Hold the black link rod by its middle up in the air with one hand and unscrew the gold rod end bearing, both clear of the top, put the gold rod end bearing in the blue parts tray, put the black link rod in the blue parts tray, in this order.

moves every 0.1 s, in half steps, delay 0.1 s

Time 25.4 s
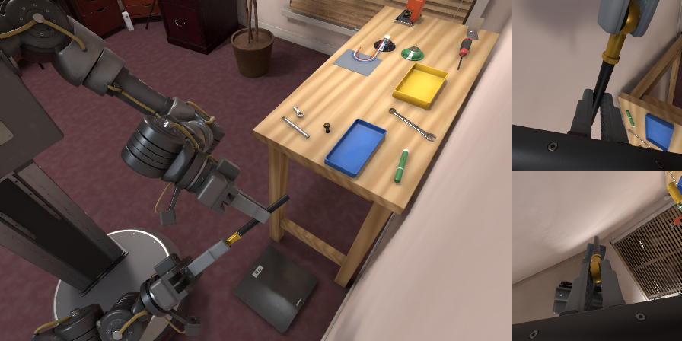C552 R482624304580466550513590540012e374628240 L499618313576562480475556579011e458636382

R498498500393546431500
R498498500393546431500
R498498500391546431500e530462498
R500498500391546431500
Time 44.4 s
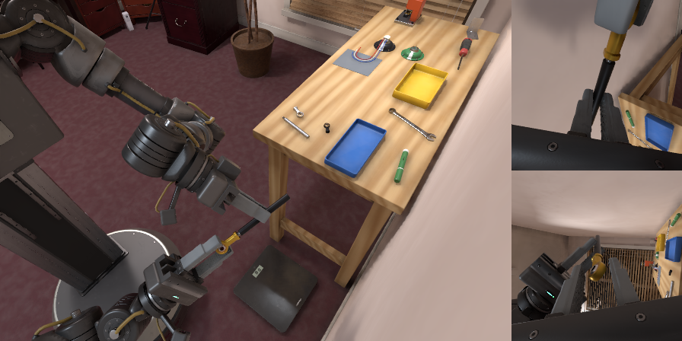C552 R482624303580466550525594524032e373629240 L499618313575562479475556579011e458637382

R498500500607454569500
R498500500607454569500e478530517
R500500500607454567500
R500500502609454567500
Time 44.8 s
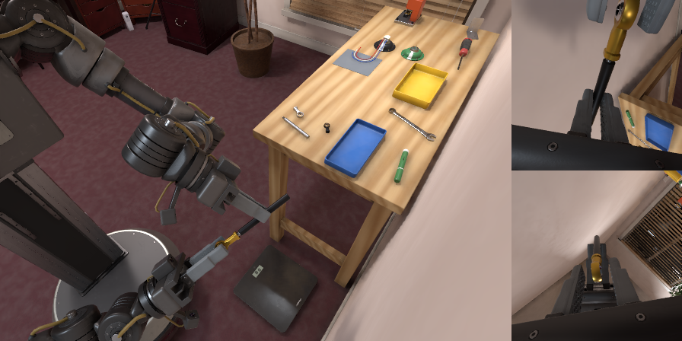C552 R481625304580466550473554580032e368635243 L499618313575562479475556579011e458637382

R500500500609454569500
R498500500609454567500e484526527
R500500500609454569500
R500500500609454569500
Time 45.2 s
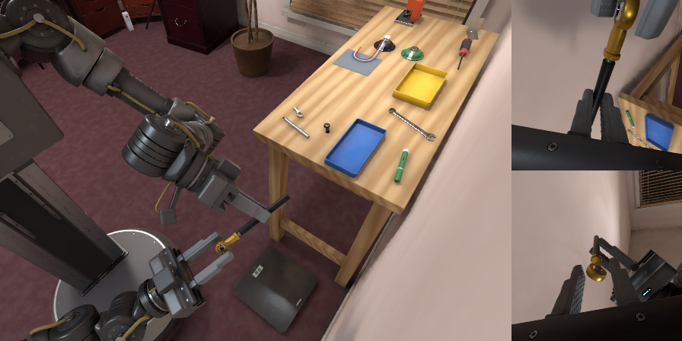C552 R481625304580466549441473576032e365641249 L499618313575562479475556579011e458637382

R500498500609452569500
R500498500607454567500
R500500500607454567500
R500500500609454567500
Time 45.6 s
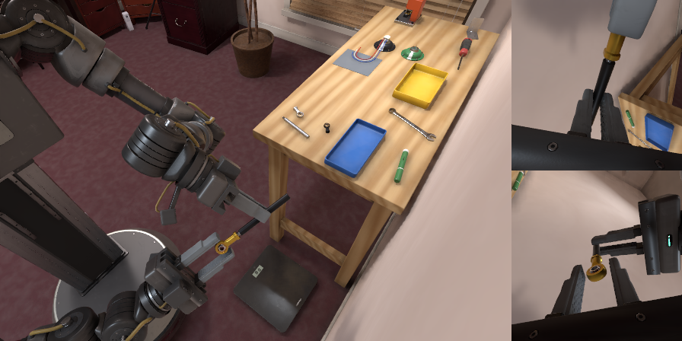C552 R482624304580466549454413515032e362645257 L499618313575562479475556579011e458637382

R500500500609454567500e496514541
R500498500609454567500
R500498502609454569500
R498500500587462554500
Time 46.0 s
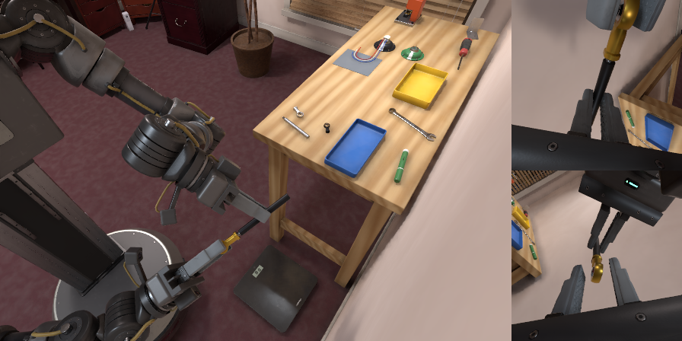C552 R482624304580466549501419442032e362648265 L499618313575562479475556579011e458637382

R498500500549478529500
R500500500516492510500
R500500500
hold
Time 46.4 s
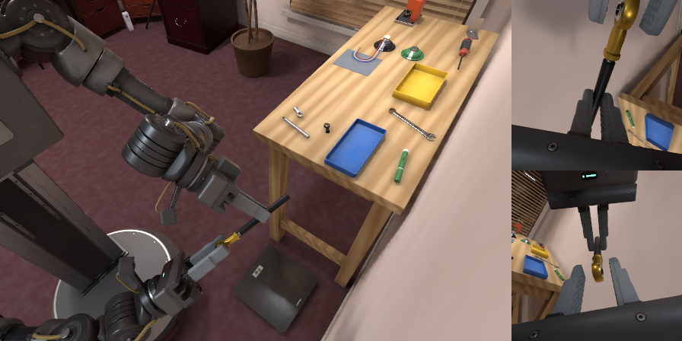C552 R482624304580466550517434427032e362648268 L499618313575562479475556579011e458637382

R498500500500502500468
hold
R500500500500500500500
hold
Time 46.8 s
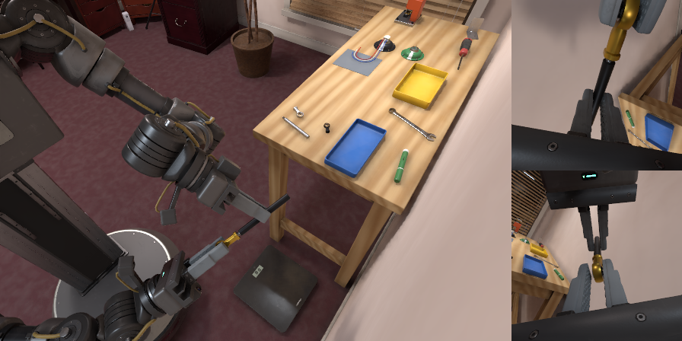C552 R482624304580466549517434427012e362649268 L499618313575562479475556579011e458637382

hold
hold
R498500502493502497500
R498500500460516476500
R500500500422532451500
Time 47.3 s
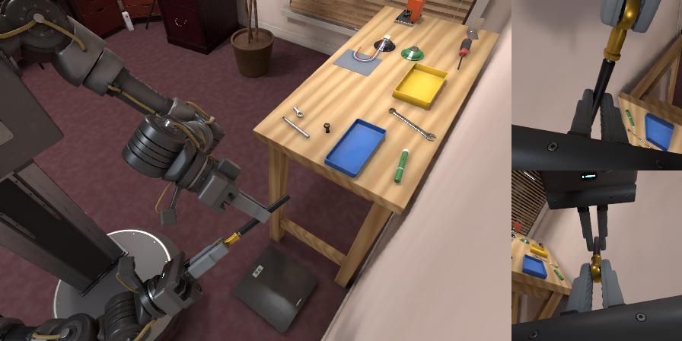C552 R482624304580466549515432428012e362648267 L499618313575562479475556579011e458637382

R500500500398544436500e501488449
R500500500391546433500
R498500500389546432500
R498498500391546431500
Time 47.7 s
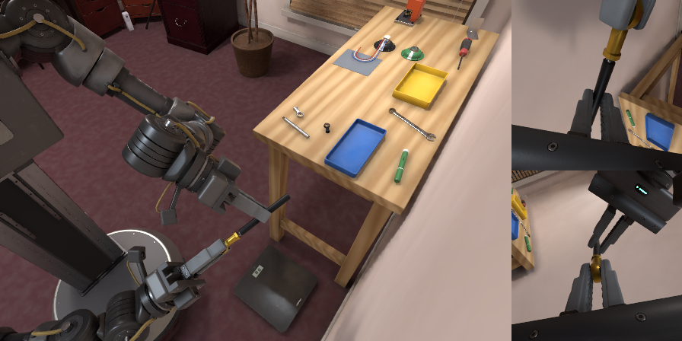C552 R482625304580466549468406487012e362646258 L499618313575562479475556579011e458637382

R500498500391546433500
R500498500391546431500
R500500500391546431500
R500500500393546433500e516472461
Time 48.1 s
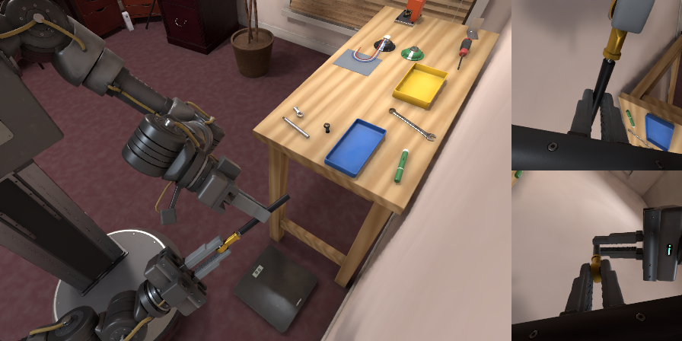C552 R482625304580466549440446559012e364642251 L499618313575562479475556579011e458637382

R500498500391546431500
R500498500391546431500
R500498500391546431500
R498498500391546431500
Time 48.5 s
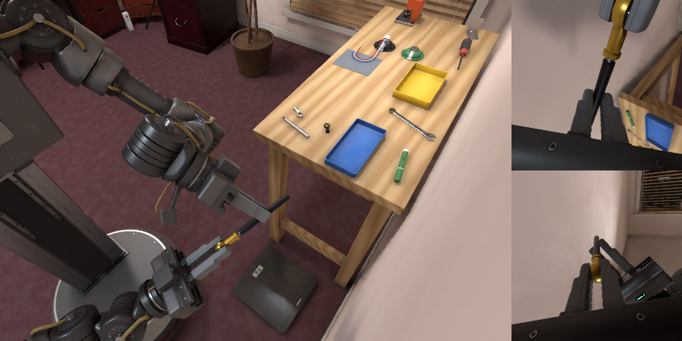C552 R482625303580466549458527587012e367637245 L499618313575562479475556579011e458637382

R498498500393546433500
R500498502393546433500
R500498502391546431500e528462482
R500498502391546431500
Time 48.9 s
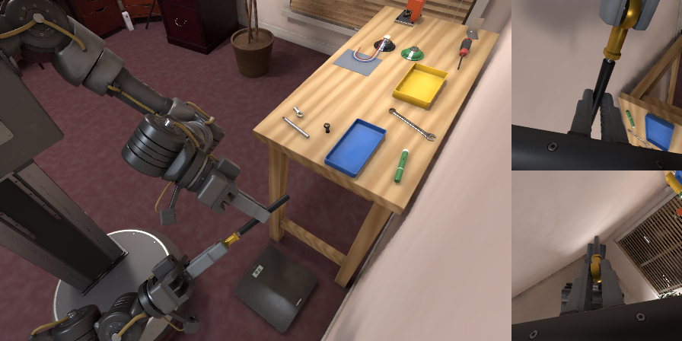C552 R481625303580466549506587549012e371631240 L499618313575562479475556579011e458637382

R500498500391546431500
R500500500391546431500
R500498500393546431500e531464493
R500498502391546431500
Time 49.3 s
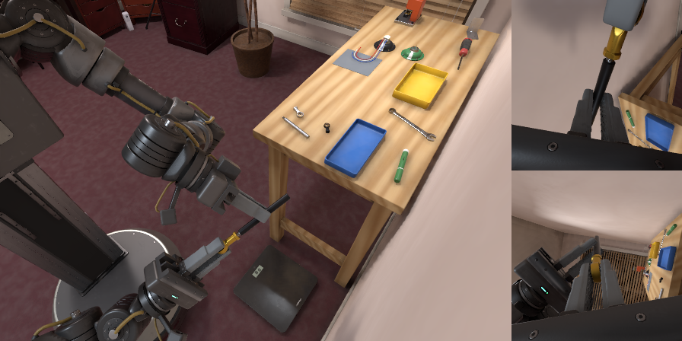C552 R481625303580466550551582474012e376624238 L499618313575562479475556579011e458637382

R500498500391546431500
R498498500391546431500
R498500500391546431500
R498500500391546431500e527466508
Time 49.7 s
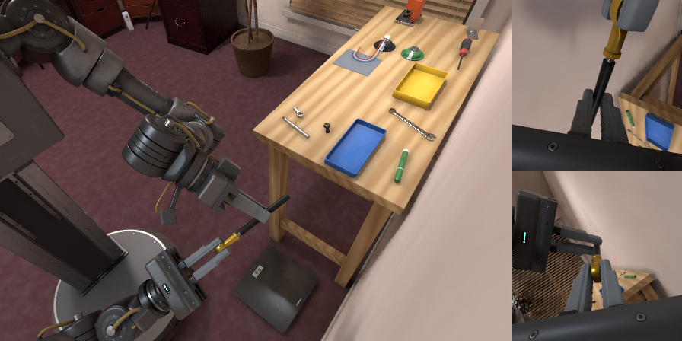C552 R481625303580466549556516419012e382618238 L499618313575562479475556579011e458637382

R498500500391546431500
R498500500400542436500
R498500500431528456500
R498500498467514479500
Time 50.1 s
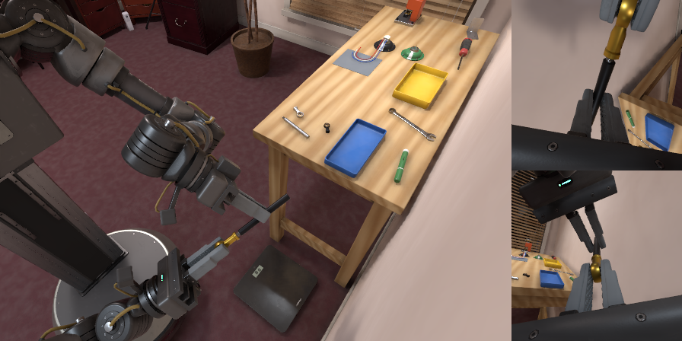C552 R481625303580466549522440423012e386612239 L499618313575562479475556579011e458637382

hold
R498500498500500500500
hold
hold
R498500500502500500520
